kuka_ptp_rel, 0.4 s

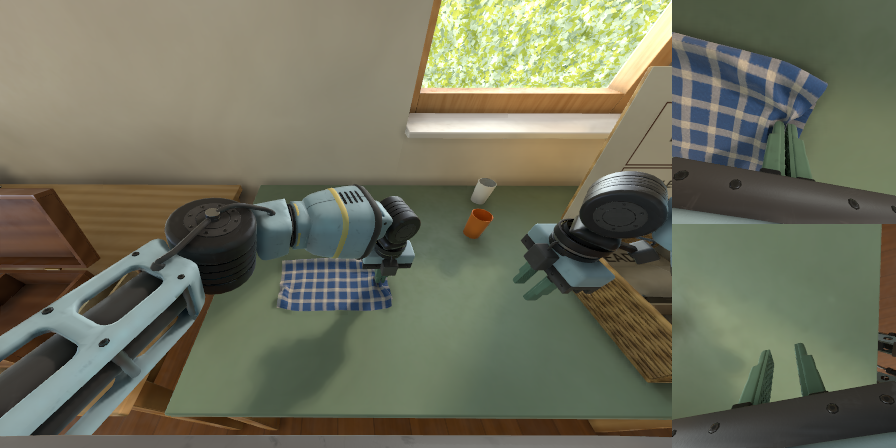R joints 121 75 -98 119 90 -87 -46, 417 -375 132, -1 0 -100, -100 0 1, 26. L joints 108 -12 -104 58 90 -76 -108, 507 -114 21, 1 1 -100, 3 -100 -1, 2. Torso joints 419. Base. Head 0 45. Camera 189 0 529, 71 0 -70, 0 -100 0

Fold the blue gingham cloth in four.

L: PTP_REL {A1 1.29, A2 1.05, A3 0.94, A4 1.79, A5 0.32, A6 -1.11, A7 0.99}
L: GRIP(3.6)
